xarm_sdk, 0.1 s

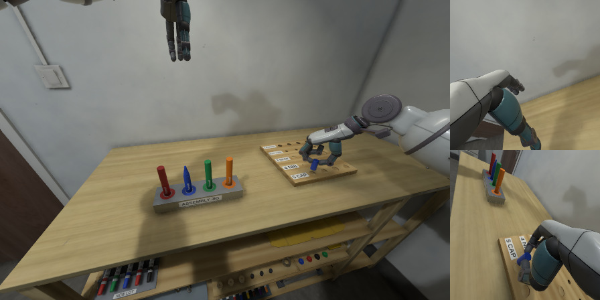R 549 -557 913, -1 0 -100, 81 58 0, 6, tips 24 37 133, 27 73 135, 9 54 80. L 819 -144 1276, 0 0 -100, -100 0 0, 119, tips 22 14 152, 30 -130 154, 6 -130 154. Base. Camera 257 -38 1262, 78 -35 -52, -41 -91 0
right.set_servo_cartesian([548.6, -556.8, 912.7, -179.8, -0.3, 125.4])
right.set_gripper_position(45)
right.move_thumb(23.9, 37.1, 133.2)
right.move_index(26.7, 73.4, 135.5)
right.move_middle(8.6, 54.3, 79.7)
left.set_servo_cartesian([818.6, -144.1, 1275.9, 180.0, 0.0, -90.0])
left.set_gripper_position(850)
left.move_thumb(21.5, 13.5, 151.9)
left.move_index(29.9, -129.6, 153.6)
left.move_middle(5.8, -130.2, 154.5)
base.move(0.0, 0.0, 0.0)

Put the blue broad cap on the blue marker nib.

right.set_servo_cartesian([556.8, -521.6, 941.7, -179.8, -0.4, 125.4])
right.set_gripper_position(0)
right.move_thumb(25.1, 41.1, 132.0)
right.move_index(27.1, 68.7, 133.4)
right.move_middle(8.6, 56.3, 79.0)
left.set_servo_cartesian([818.7, -143.9, 1275.9, 180.0, 0.0, -90.0])
base.move(0.1, 0.0, 0.0)
